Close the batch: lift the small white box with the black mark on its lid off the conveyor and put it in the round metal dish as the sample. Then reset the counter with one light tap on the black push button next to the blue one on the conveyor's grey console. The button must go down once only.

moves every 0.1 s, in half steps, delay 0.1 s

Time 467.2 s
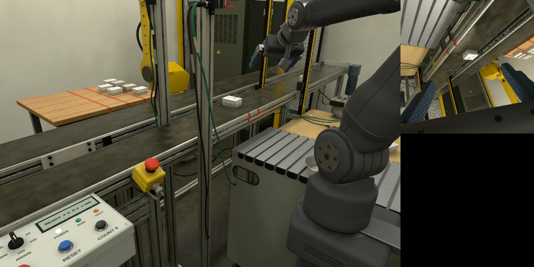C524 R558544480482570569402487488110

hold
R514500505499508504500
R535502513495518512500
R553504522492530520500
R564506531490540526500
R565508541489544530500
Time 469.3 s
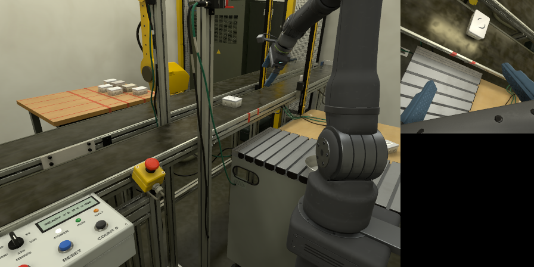C524 R567564539472585544515459590110

R456532568474538525500
R451538572473538524500
R449546573471540522500
R447552573472538518500
R451556569477532514500
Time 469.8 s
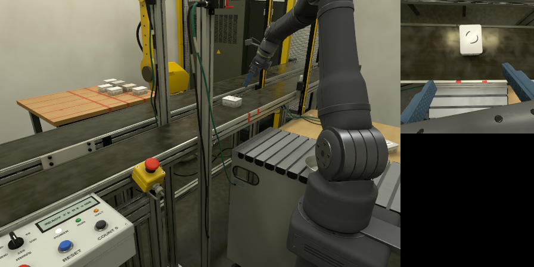C524 R555574557468589533551487585110

R457556558482524511500
R467548545490514507500
R477538534
R487520518
R495510506500500500500
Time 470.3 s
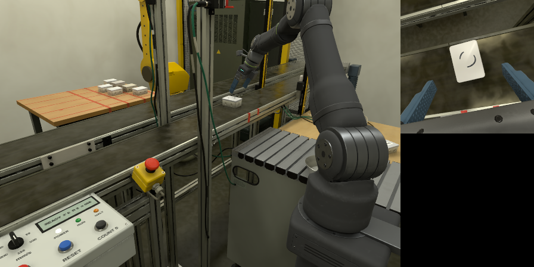C524 R546587570466590528564500577110

hold
hold
R499502501
R493516507
R488534510500500500479
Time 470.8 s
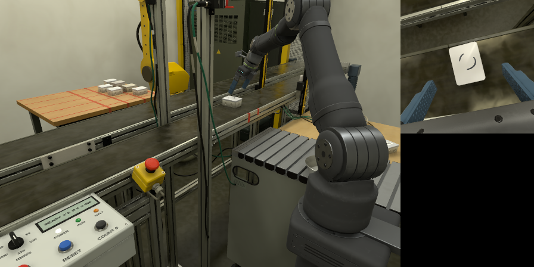C524 R545588571466590528564500577110

R481548515
R478552515
R481548515
R484540512
R486532509
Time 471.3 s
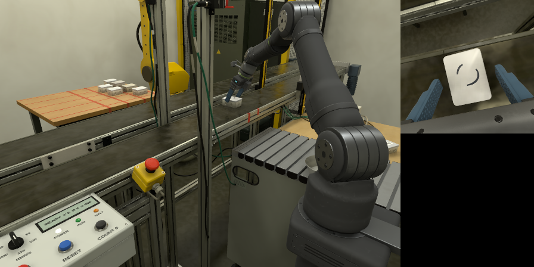C524 R540602575466590528564500577089

R492520506
R496510504
hold
hold
R501500499500500500460
R501500499500500500460
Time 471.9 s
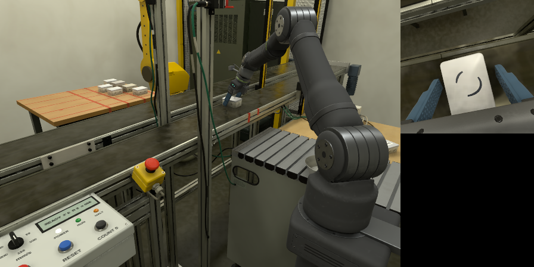C524 R539604576466590528564500577089

R500500500500500500460
R500500500500500500460
R500500500500500500460
R500500500500500500490
R500496500500500500490
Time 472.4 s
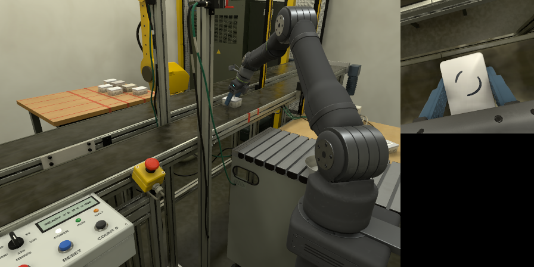C524 R539605576466590528564500577061

R500482500500500500490
R503466497
R507450490
R511444483
R512454481
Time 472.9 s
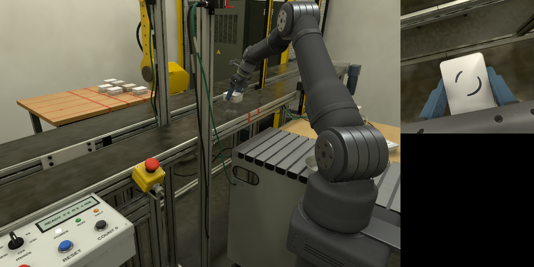C524 R540596574466590528564500577061

R509472484
R505486491
R503494497
hold
hold
R516500479500504500500
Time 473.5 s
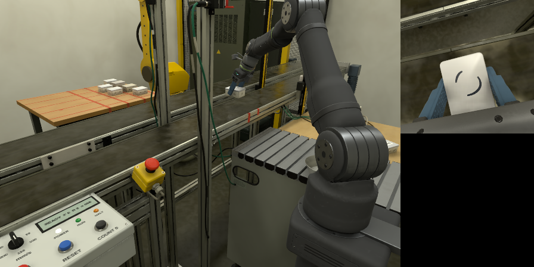C524 R542591571466590528564500577061

R535500456500508500500
R551498435500514500500
R559502424500518500500
R564500418500520500500
R567502415499522499500
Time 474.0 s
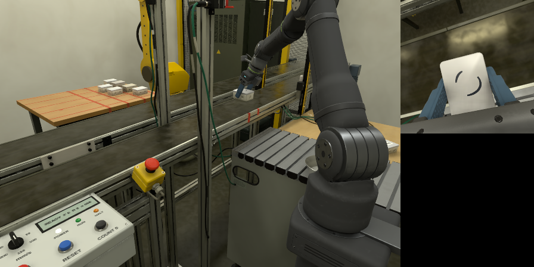C524 R551591558469590532571500570061

R566502416499526499500
R564504418499526499500
R564508418500526500500
R566512416500528500500
R566514419499530499500
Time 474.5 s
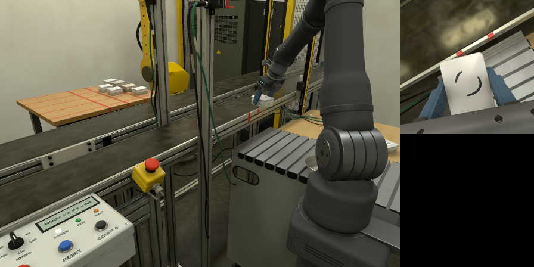C524 R569592535477590538586500552061

R564516421499530499500
R564520418500530500500
R564522418500532500500
R566522419497534500500
R567524418499534499500
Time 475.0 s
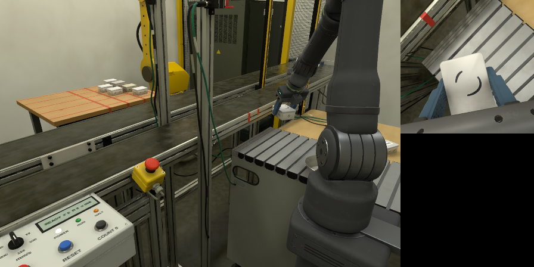C524 R589597510490589544598500522061

R566524419499534499500
R566522416499536499500
R566524419499536499500
R564528421500536500500
R563538422500536500500
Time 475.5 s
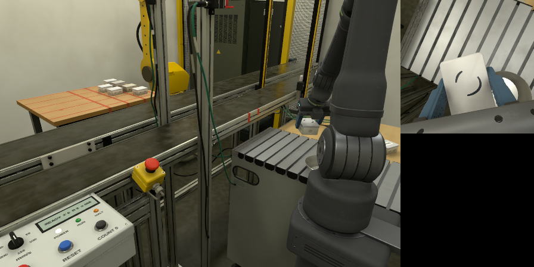C524 R607604488505590544599500489061

R559550427499534499500
R546564444499528499500
R531568463499520499500
R520560481499510499500
R509546490500504500500
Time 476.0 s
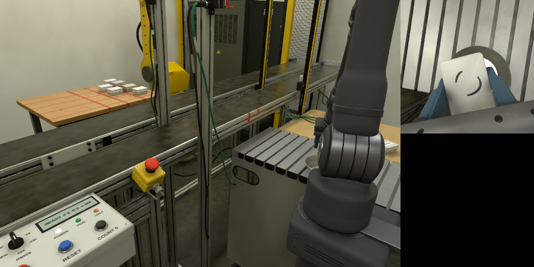C524 R618617473515590541594500465061

R504524496
hold
hold
hold
R501518501
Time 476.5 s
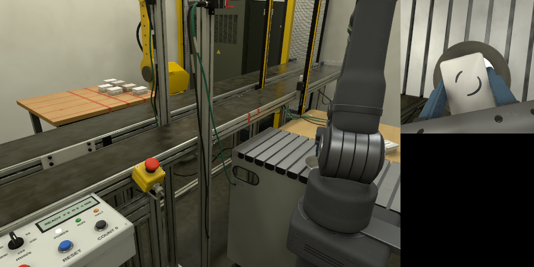C524 R619624471516590541593500463061

R501536501
R501542501
R500540500
R500538500
R500530500
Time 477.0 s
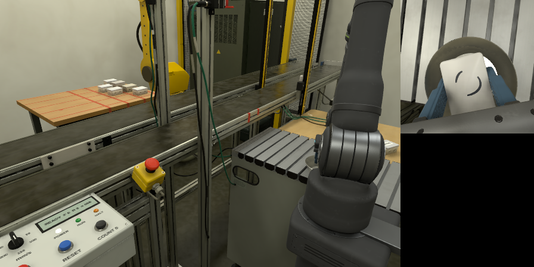C524 R619632472516590541593500463061

R500524500
R499518499500500500513
hold
R500506500
hold
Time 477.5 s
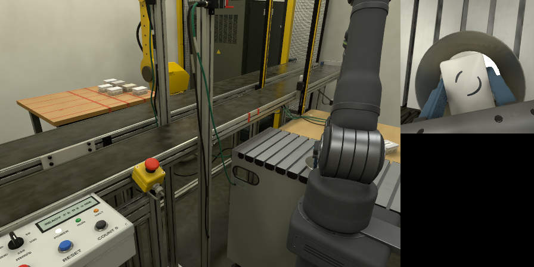C524 R619638472516590541593500463074

hold
hold
R499470499
R497438500
R487412502500496500500
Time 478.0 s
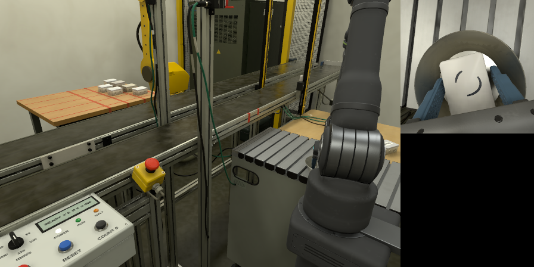C524 R619636472516590541593500463074

R475404504500492500500
R451408504500484500500
R428426507500478500500
R406442508499472501500
R394460509499466501500
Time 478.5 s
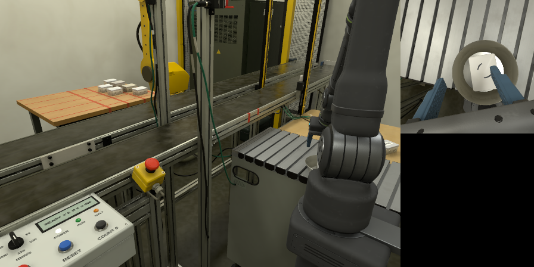C524 R609612473512590543596500474074

R388472506500464500500
R384478502499462501500
R385482498499462501500
R384484494500462503500
R383484485500462503500
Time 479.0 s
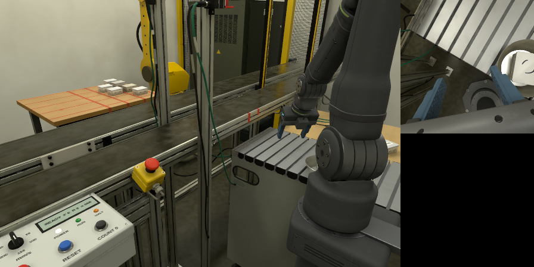C524 R580604474498590543600499507074

R384486478499462501500
R385484468499462501500
R391482459499462501500
R397482446499462501500
R405480438499464501500
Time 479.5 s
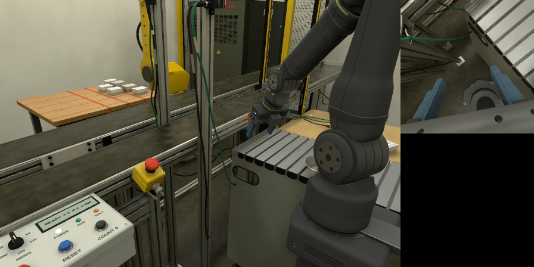C524 R547598465482591539590499544074

R412478427499464501500
R416478420499462501500
R423478416499460501500
R428478413497460500460
R429480408497460500460
